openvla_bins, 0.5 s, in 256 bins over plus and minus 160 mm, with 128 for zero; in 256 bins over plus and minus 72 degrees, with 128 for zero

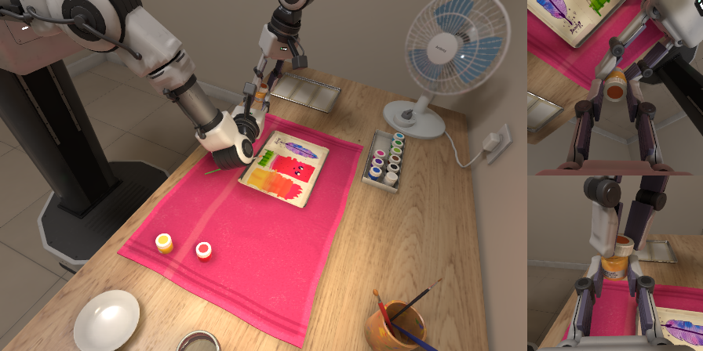R -10 -201 730, 24 -70 67, 97 24 -10, 27. L 1 -229 701, -30 60 74, -88 13 -45, 28. Camera 1301, 9 -67 -74

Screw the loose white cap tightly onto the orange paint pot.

128 128 128 128 128 128 47 126 130 129 132 112 79 0
